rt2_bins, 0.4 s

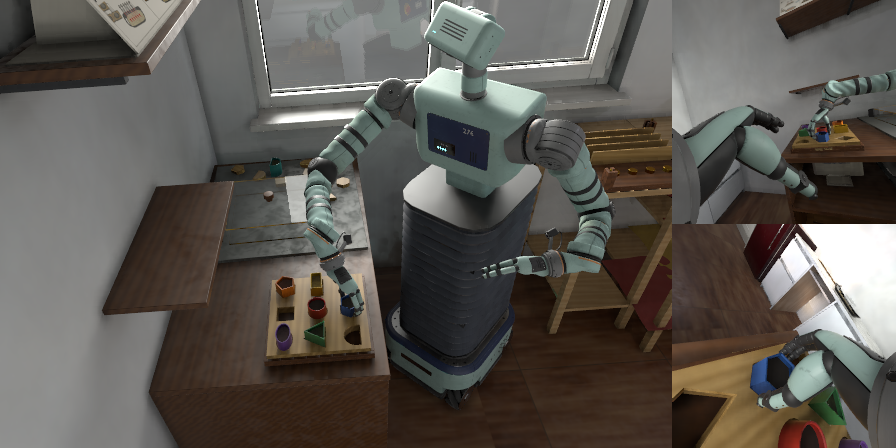R 546 -22 58, 0 0 -100, 26 97 0, 57, tips 13 4 105, 20 74 105, 6 73 105. L 309 249 163, 27 -74 -62, -84 14 -53, 81, tips 13 10 103, 18 -89 104, 3 -90 105. Base. Camera 1148 553 1005, -55 -55 -63, -67 74 -6

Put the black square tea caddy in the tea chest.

0 128 128 129 128 128 128 64 127 129 128 128 128 128 128 128 128 128 128 128 128 128 128 0 128 128 128 128 128 128 128 128 128 128 128 128
